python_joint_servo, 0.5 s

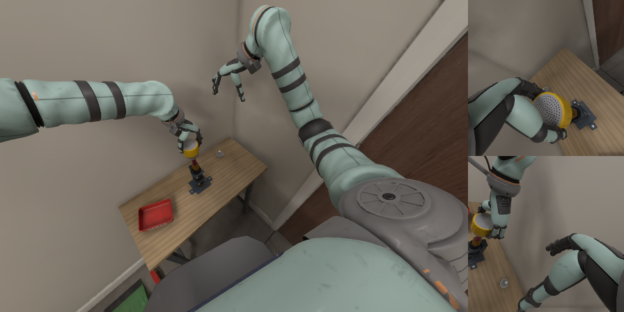R joints 54 42 -4 100 111 -130 45, 520 -233 1173, 0 0 -100, 78 63 0, 81, tips 13 -10 103, 18 89 104, 3 90 105. L joints 107 24 -100 76 128 -58 15, 481 -66 1038, -12 27 -95, -37 88 30, 54, tips 13 -8 104, 17 -75 105, 2 -74 105. Torso joints 321. Base. Camera 94 -36 1445, 55 -29 -78, -44 -90 2
right.servo_j([0.949, 0.731, -0.066, 1.742, 1.932, -2.270, 0.794])
right.gripper.move(0.081)
right.move_thumb(0.013, -0.010, 0.103)
right.move_index(0.018, 0.089, 0.104)
right.move_middle(0.003, 0.090, 0.105)
left.servo_j([1.861, 0.420, -1.748, 1.327, 2.236, -1.015, 0.261])
left.gripper.move(0.054)
left.move_thumb(0.013, -0.008, 0.104)
left.move_index(0.017, -0.075, 0.105)
left.move_middle(0.002, -0.074, 0.105)
torso.move(0.321)
base.move(0.000, 0.000, 0.000)

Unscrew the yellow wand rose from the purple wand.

right.servo_j([0.949, 0.728, -0.065, 1.737, 1.928, -2.270, 0.789])
left.servo_j([2.192, 0.248, -2.166, 1.400, 2.291, -0.895, 1.551])
left.gripper.move(0.039)
left.move_thumb(0.017, -0.035, 0.099)
left.move_index(0.016, -0.052, 0.103)
left.move_middle(0.004, -0.063, 0.104)
